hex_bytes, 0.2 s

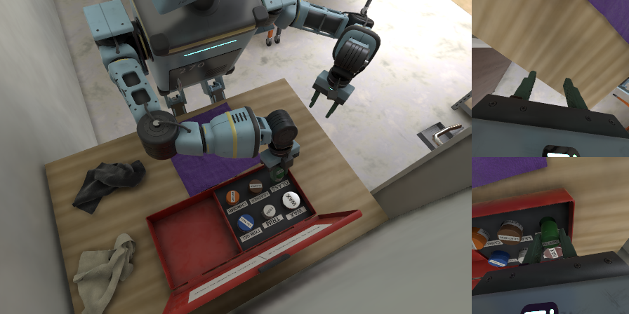R 176 774 333, 15 96 -22, 86 -1 52, 33. L 323 711 549, -9 99 -11, -78 0 62, 55. Base. Camera 1690, 4 89 45, 100 -5 0

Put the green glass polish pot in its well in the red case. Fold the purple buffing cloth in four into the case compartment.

8087E883C800800800FF1800800800800800800800800800800
